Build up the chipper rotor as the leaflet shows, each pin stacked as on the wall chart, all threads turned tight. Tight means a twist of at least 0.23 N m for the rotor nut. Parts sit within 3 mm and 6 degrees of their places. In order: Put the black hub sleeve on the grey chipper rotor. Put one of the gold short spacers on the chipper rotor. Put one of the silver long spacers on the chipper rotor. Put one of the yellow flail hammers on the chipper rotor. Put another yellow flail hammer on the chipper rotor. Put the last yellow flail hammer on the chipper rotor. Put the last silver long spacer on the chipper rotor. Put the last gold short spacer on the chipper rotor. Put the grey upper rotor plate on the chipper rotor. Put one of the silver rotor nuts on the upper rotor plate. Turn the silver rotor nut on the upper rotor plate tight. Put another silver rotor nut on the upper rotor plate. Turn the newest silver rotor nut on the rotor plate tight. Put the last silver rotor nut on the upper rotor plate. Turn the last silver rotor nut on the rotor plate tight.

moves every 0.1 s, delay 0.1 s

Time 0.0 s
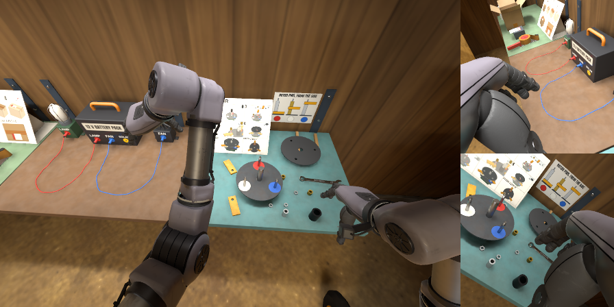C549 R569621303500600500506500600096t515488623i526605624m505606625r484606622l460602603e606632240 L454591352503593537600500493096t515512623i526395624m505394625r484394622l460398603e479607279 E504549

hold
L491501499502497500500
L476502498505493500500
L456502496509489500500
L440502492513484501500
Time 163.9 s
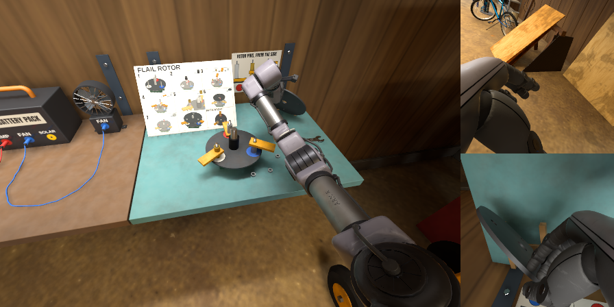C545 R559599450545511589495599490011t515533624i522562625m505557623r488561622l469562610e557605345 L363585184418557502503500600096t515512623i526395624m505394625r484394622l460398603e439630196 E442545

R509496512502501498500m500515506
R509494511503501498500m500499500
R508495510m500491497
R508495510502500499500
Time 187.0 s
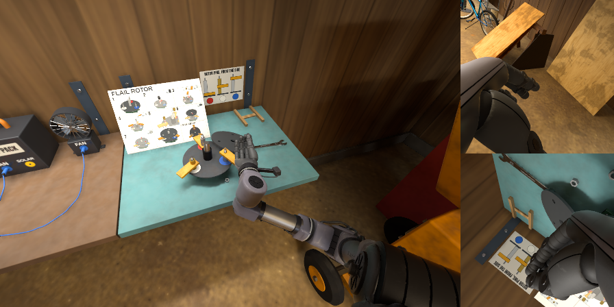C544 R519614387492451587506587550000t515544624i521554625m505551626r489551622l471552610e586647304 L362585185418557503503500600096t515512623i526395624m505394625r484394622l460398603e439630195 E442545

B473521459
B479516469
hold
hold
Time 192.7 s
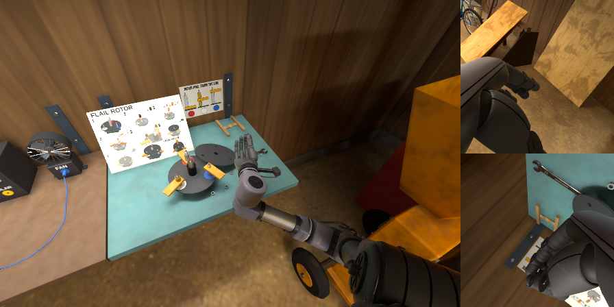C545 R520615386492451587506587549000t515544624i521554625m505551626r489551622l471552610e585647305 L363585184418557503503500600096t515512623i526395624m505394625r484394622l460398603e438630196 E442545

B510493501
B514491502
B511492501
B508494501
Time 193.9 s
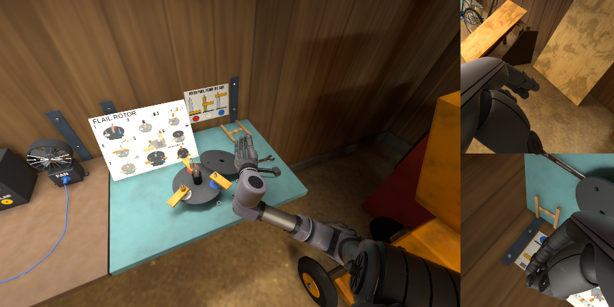C545 R520615386492451587506587549000t515544624i521554625m505551626r489551622l471552610e585647304 L363585184418557502503500600096t515512623i526395624m505394625r484394622l460398603e438630196 E442545

L500500500
hold
hold
R485505504494501505500
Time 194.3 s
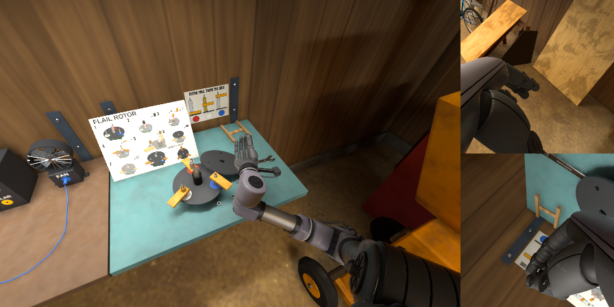C545 R520615386492451587506587549000t515544624i521554625m505551626r489551622l471552610e585647304 L363585184418557502503500600096t515512623i526395624m505394625r484394622l460398603e438630196 E442545

R469511507487502510500
R452515510481502514500
R444518513476502516500
R440518514475502518500
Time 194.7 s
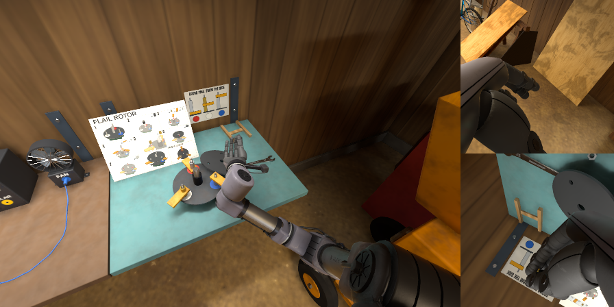C545 R505621390501470596493595530000t515544624i521554625m505551626r489551622l471552610e553653301 L363585184418557502503500600096t515512623i526395624m505394625r484394622l460398603e438630196 E442545

R440518514475502518500
R441519514474501518500
R441519515474501519500
R442519516474502519500
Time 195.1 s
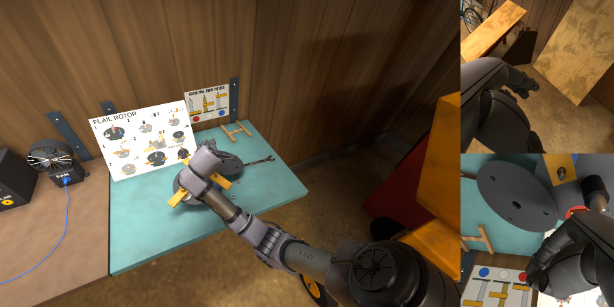C545 R480630397507509599467594494000t515544624i521554625m505552626r489551622l471552610e526643307 L363585184418557502503500600096t515512623i526395624m505394625r484394622l460398603e438630196 E442545

R443519516474502518500
R443520516474502519500
R447524516475502518500
R458536514478501516500
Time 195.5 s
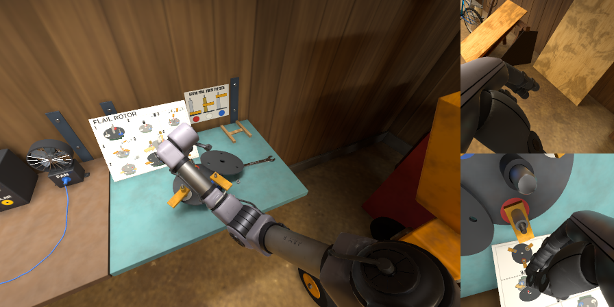C545 R455640403503546589443574464000t515544624i521554625m505552626r489551622l471552610e510625316 L363585184418557502503500600096t515512623i526395624m505394625r484394622l460398603e438630196 E442545

R474548509484501512500
R490552504490501508500
R500549501494500505500
R505535501
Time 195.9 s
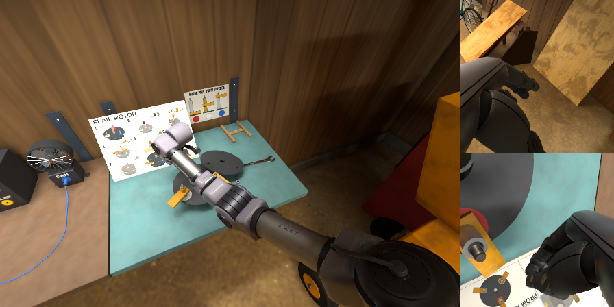C545 R444660405496564577433556451000t515544624i521554625m505552626r489551622l471552610e508619319 L363585184418557502503500600096t515512623i526395624m505394625r484394622l460398603e438630196 E442545

R506525501
R505512504
R505505506
R504500507
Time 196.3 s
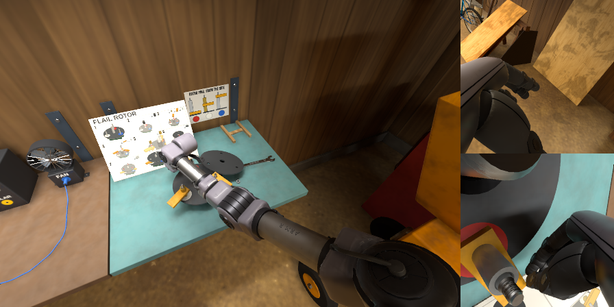C545 R446668406495564576433554450000t515544624i521554625m505552626r489551622l471552610e509620319 L363585184418557502503500600096t515512623i526395624m505394625r484394622l460398603e438630196 E442545

R504500506
R505501506t501508497i500496498m500497498
R505501506t502516494i499491497m500495498r500496500l501497500
R505500506t502515494i499492497m500496498
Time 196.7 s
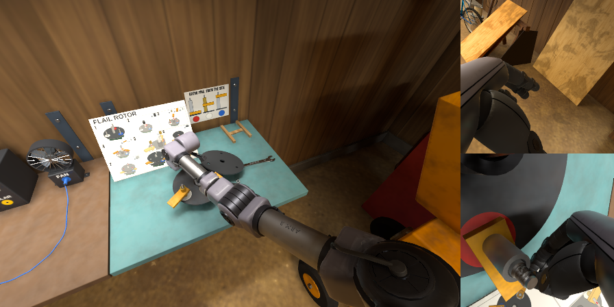C545 R447669409495564576433554450000t515545624i521554625m505551625r489551622l471552610e510618321 L363585184418557502503500600096t515512623i526395624m505394625r484394622l460398603e438630196 E442545

R504500505
R503500503
hold
hold
